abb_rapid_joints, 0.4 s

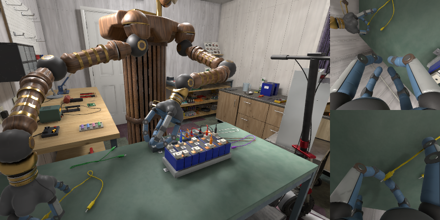R joints 101 78 -109 73 84 -69 -65, 363 -881 29, 0 1 -100, 77 63 0, 6, tips 0 -13 161, 129 0 170, 0 13 161, -130 0 170. L joints -12 73 -92 85 62 -43 61, 481 -508 209, 3 -71 -71, -73 47 -50, 29, tips 0 24 179, 24 0 178, 0 -24 179, -24 0 178. Torso joints 440. Base. Camera 876 -892 529, -62 71 -33, 75 66 1
T_ROB_R: MoveAbsJ [101.4,77.9,-108.8,72.7,83.5,-68.7,-64.9], vmax, fine, tool0;
T_ROB_R: g_MoveTo 6.5;
T_ROB_R: Set_thumb [0.0,-13.3,161.2];
T_ROB_R: Set_index [128.8,0.4,169.7];
T_ROB_R: Set_middle [-0.3,12.8,160.8];
T_ROB_R: Set_ring [-129.6,-0.3,170.1];
T_ROB_L: MoveAbsJ [-12.3,73.2,-91.8,85.2,62.4,-42.7,60.5], vmax, fine, tool0;
T_ROB_L: g_MoveTo 29.3;
T_ROB_L: Set_thumb [0.0,24.4,179.3];
T_ROB_L: Set_index [24.4,0.3,178.4];
T_ROB_L: Set_middle [-0.1,-24.4,178.9];
T_ROB_L: Set_ring [-24.1,0.0,178.3];
Set_torso [439.7];
Set_base [0.0,0.0,0.0];

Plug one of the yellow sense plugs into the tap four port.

T_ROB_R: MoveAbsJ [99.4,79.9,-104.3,74.6,95.3,-79.0,-55.4], vmax, fine, tool0;
T_ROB_R: g_MoveTo 0.0;
T_ROB_R: Set_thumb [0.0,-5.7,155.5];
T_ROB_R: Set_index [116.4,0.4,176.7];
T_ROB_R: Set_middle [-0.3,0.5,151.5];
T_ROB_R: Set_ring [-120.5,-0.3,174.7];
T_ROB_L: MoveAbsJ [-12.3,73.3,-91.8,85.2,62.4,-42.8,60.5], vmax, fine, tool0;
T_ROB_L: g_MoveTo 29.5;
T_ROB_L: Set_thumb [0.0,24.5,178.5];
T_ROB_L: Set_index [24.8,-0.1,178.7];
T_ROB_L: Set_middle [-0.1,-24.4,178.7];
T_ROB_L: Set_ring [-24.4,0.0,178.5];
Set_base [-0.1,0.3,0.0];
